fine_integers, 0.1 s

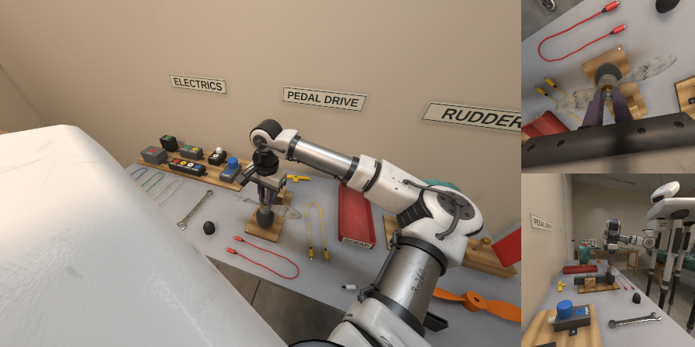R 546 319 153, 0 -1 -100, -14 99 -1, 16. Base. Camera 233 57 602, 57 51 -64, 67 -74 0
54643,31895,15285,2254,-31303,109,1609,0,0,0

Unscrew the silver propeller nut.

54860,31956,15279,9374,-29969,118,1124,-6,-6,2
